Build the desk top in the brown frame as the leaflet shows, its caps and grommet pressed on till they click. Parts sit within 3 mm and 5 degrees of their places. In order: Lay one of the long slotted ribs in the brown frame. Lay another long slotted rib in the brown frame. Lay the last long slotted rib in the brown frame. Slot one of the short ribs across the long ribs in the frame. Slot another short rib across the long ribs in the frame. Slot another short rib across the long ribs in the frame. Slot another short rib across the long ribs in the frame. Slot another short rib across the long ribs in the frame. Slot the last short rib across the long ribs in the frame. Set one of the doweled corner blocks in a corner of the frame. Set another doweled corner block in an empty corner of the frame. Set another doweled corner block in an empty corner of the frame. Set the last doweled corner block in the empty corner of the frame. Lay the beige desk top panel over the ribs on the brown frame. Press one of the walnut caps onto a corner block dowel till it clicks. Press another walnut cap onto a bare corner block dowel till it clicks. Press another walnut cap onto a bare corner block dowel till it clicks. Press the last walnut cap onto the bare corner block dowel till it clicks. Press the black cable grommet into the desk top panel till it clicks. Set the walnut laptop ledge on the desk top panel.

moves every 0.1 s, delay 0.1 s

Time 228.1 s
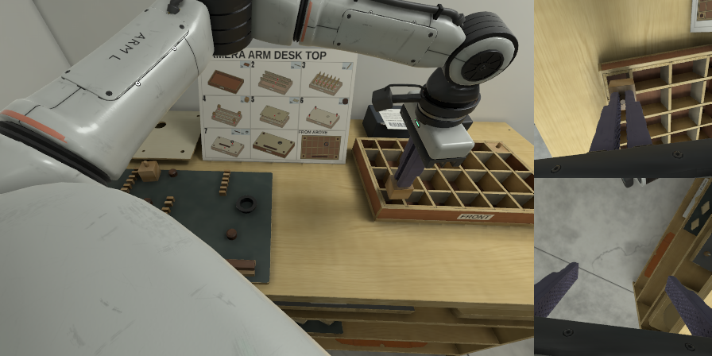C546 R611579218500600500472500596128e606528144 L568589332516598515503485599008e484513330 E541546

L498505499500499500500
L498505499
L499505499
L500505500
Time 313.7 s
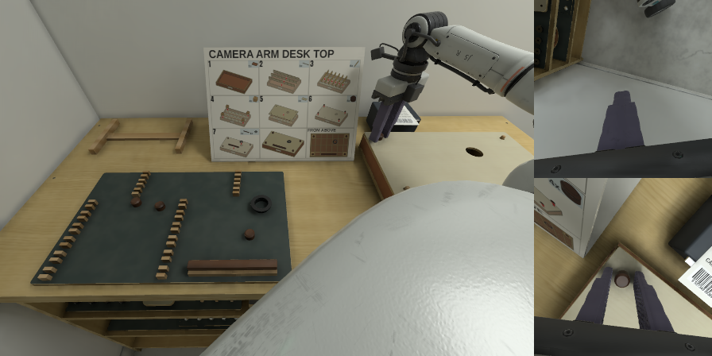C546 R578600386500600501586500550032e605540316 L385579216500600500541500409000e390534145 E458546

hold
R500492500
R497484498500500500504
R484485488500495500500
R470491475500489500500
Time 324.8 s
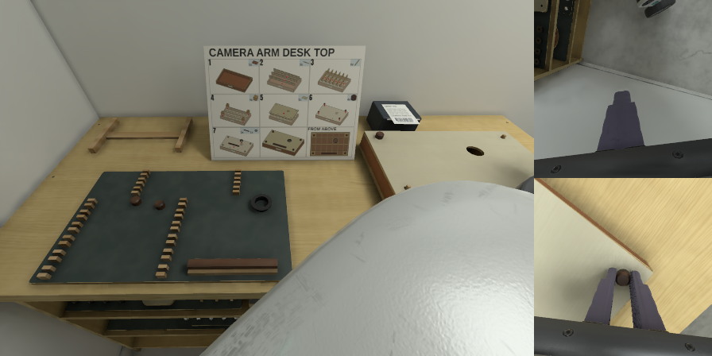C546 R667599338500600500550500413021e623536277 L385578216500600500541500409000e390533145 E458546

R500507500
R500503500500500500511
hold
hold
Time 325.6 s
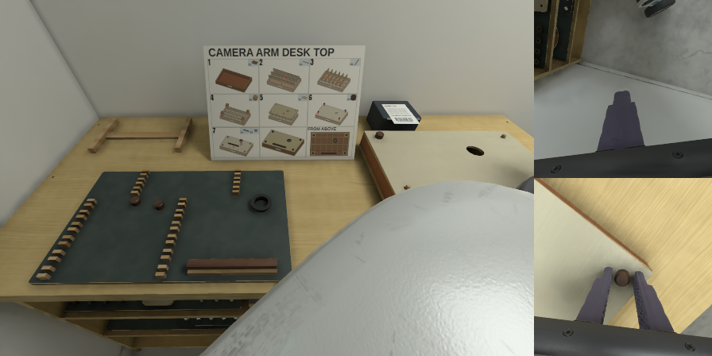C546 R667599337500600500550500413032e623536276 L385578216500600500541500409000e390533145 E458546

hold
R500492501
R496483501500499500504
R479483500500494500500
R460489499500487500500
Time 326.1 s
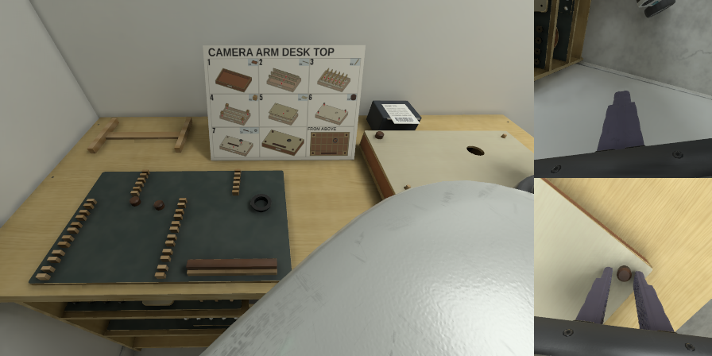C546 R663594337500600500553500415032e623534273 L385578216500600500541500409000e390533145 E458546

R445495498500482501500e502504473
R437499499500480501500e501507477
R435500499500479501500e501506483
R434500499499479501500e499505490
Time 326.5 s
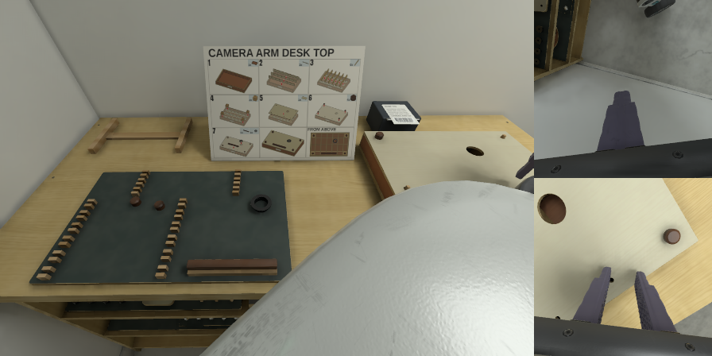C546 R637593337501600500576500435036e624536263 L385578216500600500541500409000e390533145 E458546

R434500499499479501500e500503496
R434501499500479501500e500502501
R434501499500478502500e500503508
R434500501499478502500e500503518
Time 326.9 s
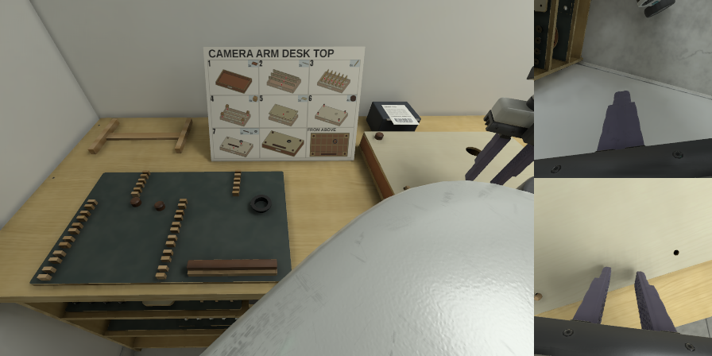C546 R608594336501600500593499462036e624537264 L385579216500600500541500409000e390534145 E458546

R434500503499479501500e500501525
R434500504500479501500e498501532
R435500506500479501500e495499541
R435500508500479501500e491497549
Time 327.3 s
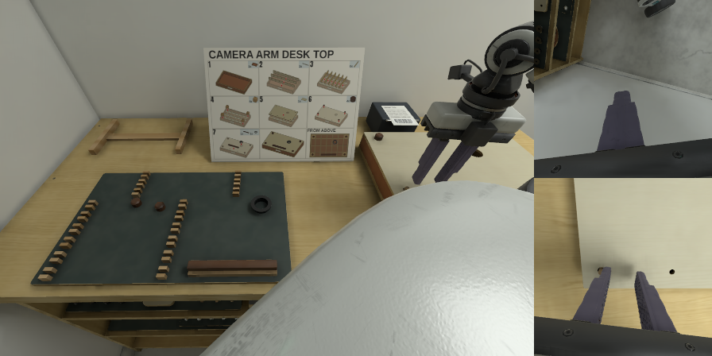C546 R579594338501600500600499494036e623537278 L385579216500600500541500409000e390534145 E458546

R435500509500478502500e486498552
R435500507499479502500e481498556
R435500503500479501500e476498555
R435500499500479501500
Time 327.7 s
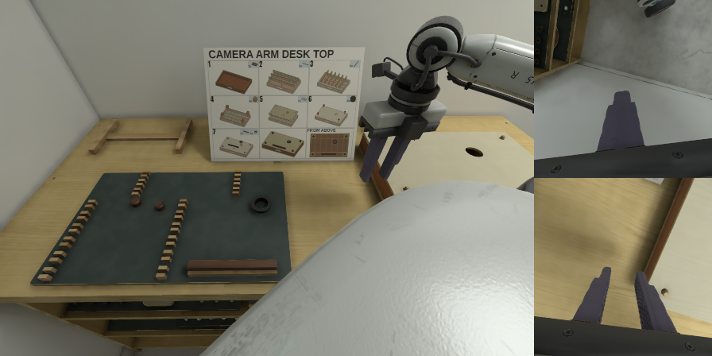C546 R551594341500600500596500526036e614536303 L385579216500600500541500409000e390534145 E458546

R436499494500479501500
R437499491500480501500
R436499490500480501500
R436500491500479501500
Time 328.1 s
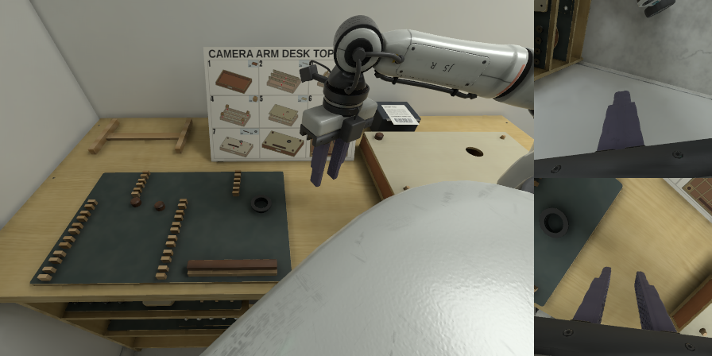C546 R522593337500600499583500555036e595535325 L385579216500600500541500409000e390534145 E458546

R436500493500479501500e442497537
R436500494500479501500e439497531
R435500496500479501500e437497525
R435500498500479501500
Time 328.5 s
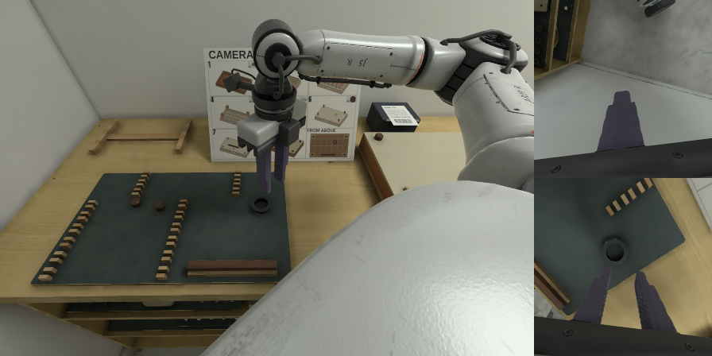C546 R494594334501600499561500579036e568534340 L385579216500600500541500409000e390534145 E458546

R435499499501479501500
R435500499501479501500
R435500499500479502500
R435499500500479502500
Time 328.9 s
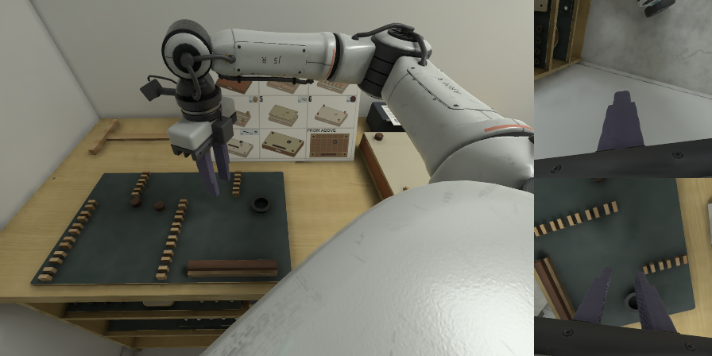C546 R465594334501600499533501594036e539534343 L385579216500600500541500409000e390534145 E458546

R436499501501479501500
R439501500501480501500
R450507500501484502500
R464514502501488502500
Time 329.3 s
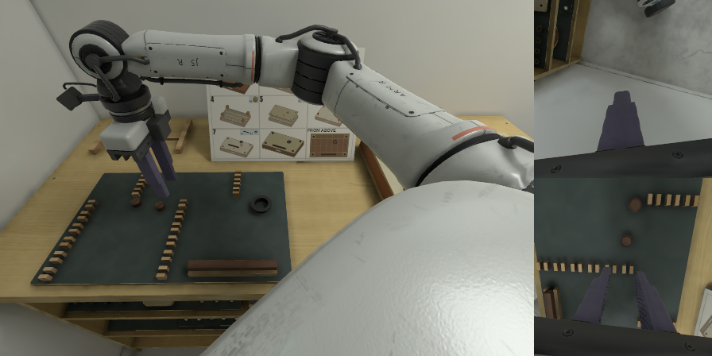C546 R437596333500600499502501600036e514534336 L385579216500600500541500409000e390534145 E458546

R481519502
R494520502
R500512502
R501504502
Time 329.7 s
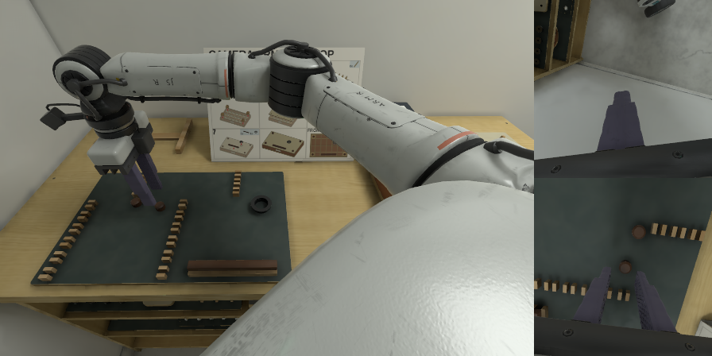C546 R434602333500600499499501600036e510537334 L385579216500600500541500409000e390534145 E458546

hold
R500500500500499500500
hold
hold
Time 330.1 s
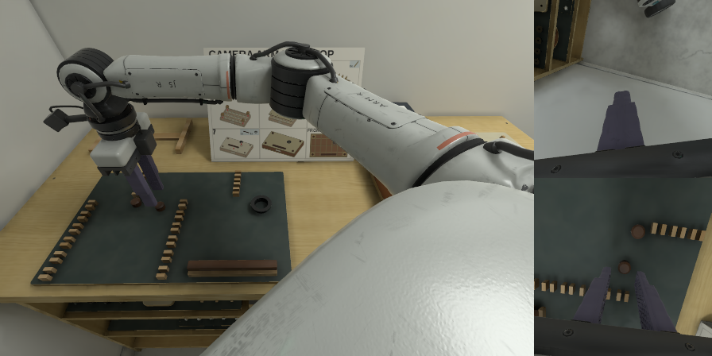C546 R434602333500600500498500600036e510537334 L385579216500600500541500409000e390534145 E458546

hold
hold
hold
R500500499
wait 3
R500507501
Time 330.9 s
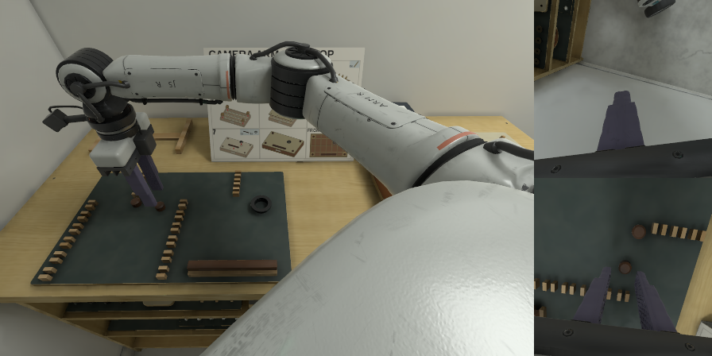C546 R434602333500600500498500600036e510537334 L385579216500600500541500409000e390534145 E458546

R499514502
R499518502
R499519502
R500518501
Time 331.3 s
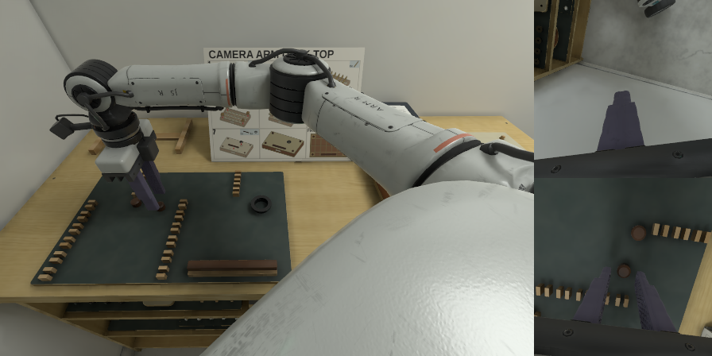C546 R434608334500600500498500600036e509541333 L385579216500600500541500409000e390534145 E458546

R500514500
R500507500
hold
R500500500
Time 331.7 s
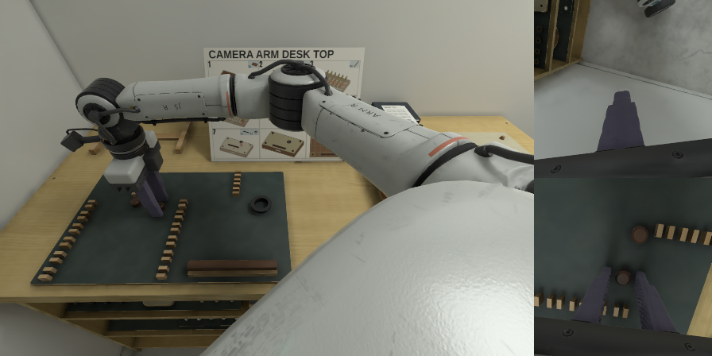C546 R434613334500600500498500600036e509543333 L385579216500600500541500409000e390534145 E458546

R500500500501501500464
hold
R500500500500500500500
hold
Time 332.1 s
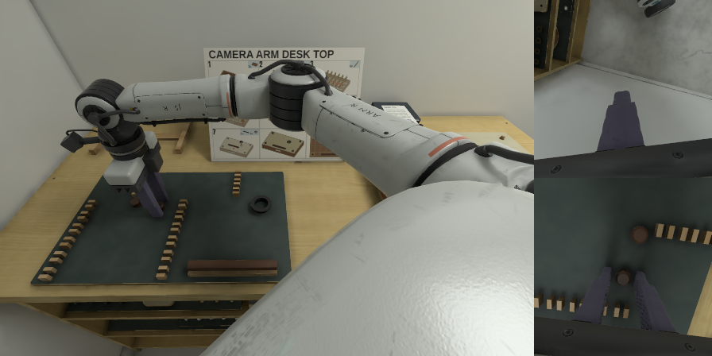C546 R434613334500600500499500600021e509543333 L385579216500600500541500409000e390534145 E458546

hold
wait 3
R500490500
R500479500
R500468500
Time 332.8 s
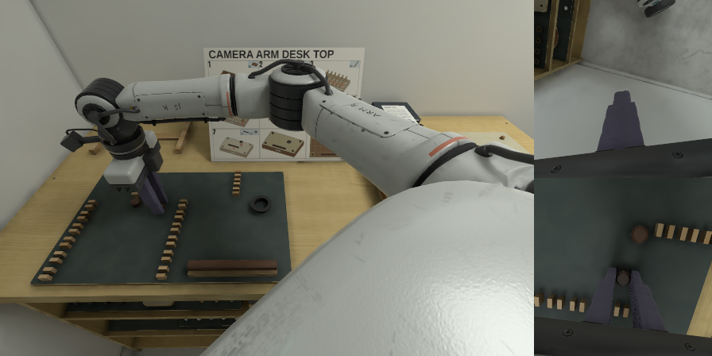C546 R434610334500600500499500600021e510541334 L385579216500600500541500409000e390534145 E458546

R502462500
R514466500500503499500
R529474500500506499500
R546485500499510500500
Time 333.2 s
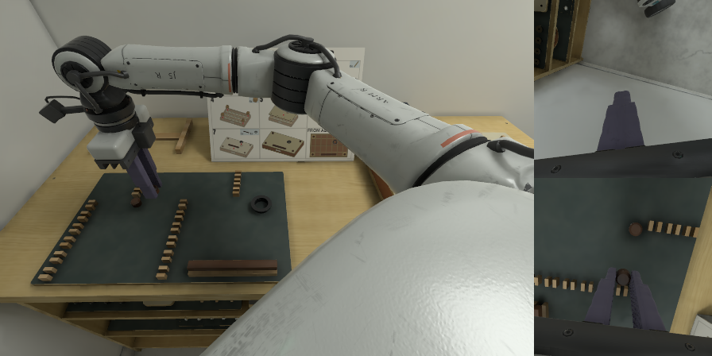C546 R438595334500600501502499600021e515534337 L385579216500600500541500409000e390534145 E458546

R559495500499512500500e556497518
R565499500499513499500
R565499500499514499500
R565499499499514499500
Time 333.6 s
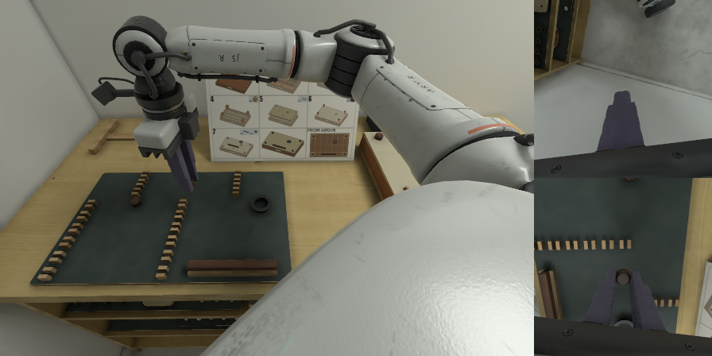C546 R464592334499600501520499598021e542533343 L385579216500600500541500409000e390534145 E458546

R566500499499514498500
R565500500499514498500
R565499501499513499500
R565499503499513499500
